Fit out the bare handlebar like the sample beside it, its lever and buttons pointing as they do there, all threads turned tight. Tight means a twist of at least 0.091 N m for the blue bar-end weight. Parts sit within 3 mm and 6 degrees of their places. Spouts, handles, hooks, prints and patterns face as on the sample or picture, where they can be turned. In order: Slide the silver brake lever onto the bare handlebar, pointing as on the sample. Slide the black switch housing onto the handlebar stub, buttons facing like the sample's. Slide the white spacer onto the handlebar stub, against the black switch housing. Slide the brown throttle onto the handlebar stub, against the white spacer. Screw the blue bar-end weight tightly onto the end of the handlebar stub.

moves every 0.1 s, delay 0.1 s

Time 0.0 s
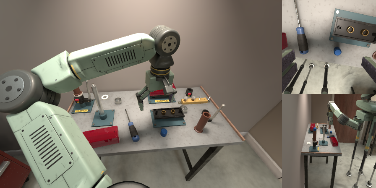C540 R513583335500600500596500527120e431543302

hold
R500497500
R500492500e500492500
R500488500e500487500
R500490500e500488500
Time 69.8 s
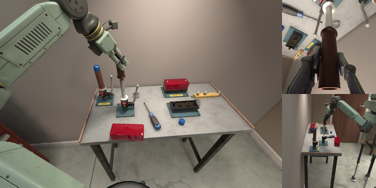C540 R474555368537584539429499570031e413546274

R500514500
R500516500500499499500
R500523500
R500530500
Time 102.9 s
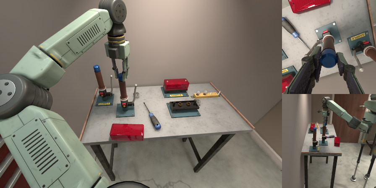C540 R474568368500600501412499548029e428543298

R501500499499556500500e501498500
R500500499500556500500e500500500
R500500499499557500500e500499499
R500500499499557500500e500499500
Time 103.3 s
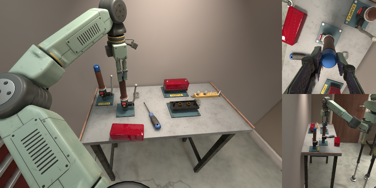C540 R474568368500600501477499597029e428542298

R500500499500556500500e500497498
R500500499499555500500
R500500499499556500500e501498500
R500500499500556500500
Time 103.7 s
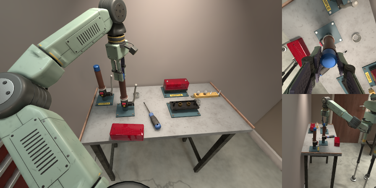C540 R474568368500600500557500582029e428542298

R500500499500557501500e500499499
R500500499499556501500e501498500
R500500499499556501500
R500500499500557501500
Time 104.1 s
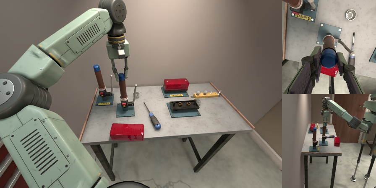C540 R474569368500600500597500523029e428543298

R500500499500552501500e501506504
R500500499500533501500
R500500499500512501500
hold
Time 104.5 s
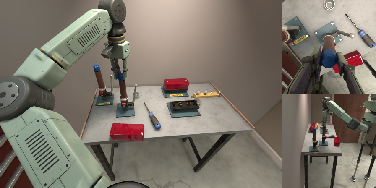C540 R474568368500600500589500454029e428546300

hold
R500500499500497501510
R500500499500491501509
R500499500500474501500
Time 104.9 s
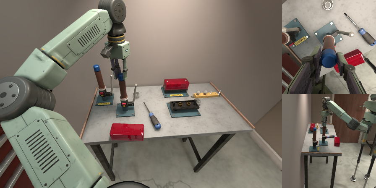C540 R474568368500600500590500456034e428545300

R500500501500458500500e501486493
R500500500500451500500
R500500500500449500500
R500500500500449500500
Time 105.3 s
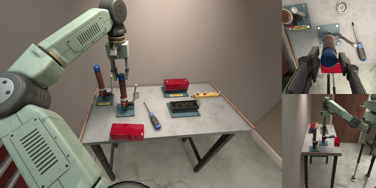C540 R474569368499600500599501515038e429540297

R500500500500449500500
R500499500501449500500
R500500500501449500500e502491494
R500500500500450500500e501496497
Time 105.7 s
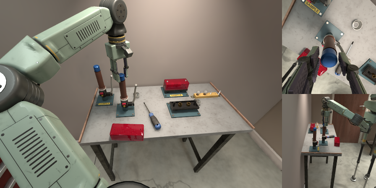C540 R474568368499600500561500579039e430534294

R500500500500449499500e500500500
R500500500500449500500e500500500
R500500500500449500488e500499499
R500500500500449500500e500500500
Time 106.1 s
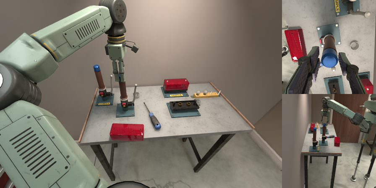C540 R474568368500600500500500600038e430534293

R500500500500456500500
R500500500500488500500
R500500499500525500500
R500500499500543500500
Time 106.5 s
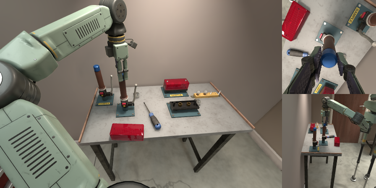C540 R474568368500600500455500589030e430535294

R500500499500546500496
R500500499500546500500e498508504
R500500499500546500500
R500500499500546500500
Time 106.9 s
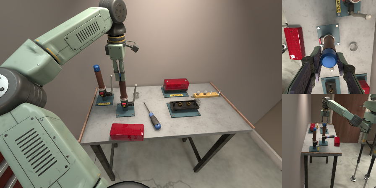C540 R474568368500600500521500598029e429539296

R500500499500546500500
R500500499500547500500e499508505
R500500499499544500500
R500500499500535500500e500500501
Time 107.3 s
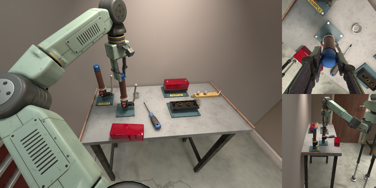C540 R474568368500600500578500563029e428543299

R500500499500525500500e501491495
R500500499500513500500
hold
hold
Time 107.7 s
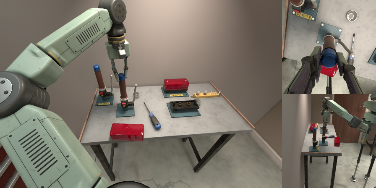C540 R474568368500600501593500536029e428541297

R500500499499512500504
R500500499499524501500
R500500499500530500500
R500500499500530500500
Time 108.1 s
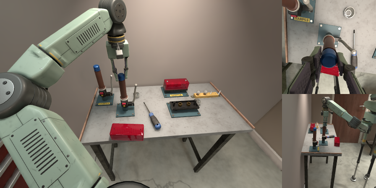C540 R474568368500600500599500514029e428544299

R500500499500527501500
R500500500499522501500
R500500500499513501500
R500500500500506501500
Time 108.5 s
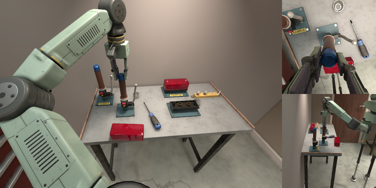C540 R474568368501600500598499480030e428546300

hold
hold
R500500500500501501513
hold
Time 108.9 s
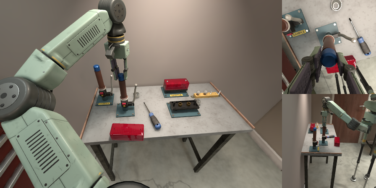C540 R474568368501600500598499478029e428546300

hold
hold
hold
hold
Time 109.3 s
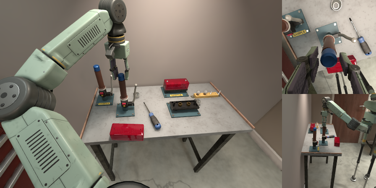C540 R474568368500600500597500477043e428546300

R500496500500499500503
R500488500500497500500
R498480497500493500509
R494474491501489499500e501482490
R485474482502486499512e491483477
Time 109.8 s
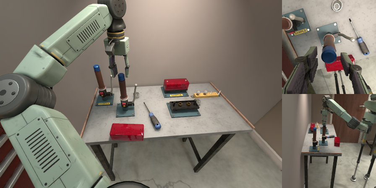C540 R473562367500600500599500485052e429541298

R476479472504485498500
R472485467504486498511
R473488468504486498500
R478491473503488498506
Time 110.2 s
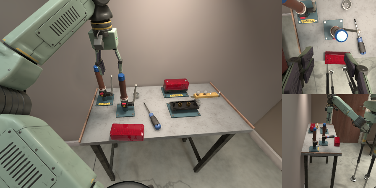C540 R463554355502600506600498506067e420539283

R484493480502492499500
R490496489501495499500
R496498495
R499500499
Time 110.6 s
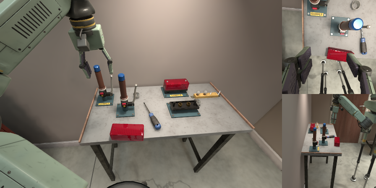C540 R457551347503599510598495517070e417539275

hold
hold
hold
hold
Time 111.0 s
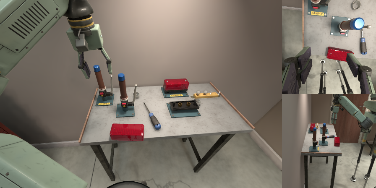C540 R457551347503599510598495517070e417539276

hold
hold
hold
hold
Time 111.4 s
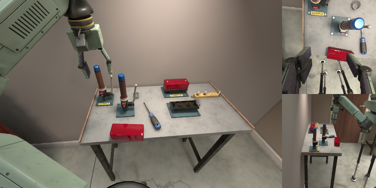C540 R457552347503599510598496517070e417539276

hold
hold
hold
hold
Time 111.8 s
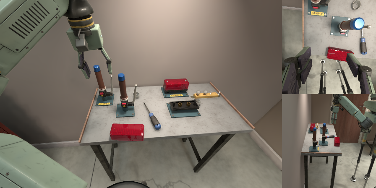C540 R457552347503599510598496517070e417539276

done
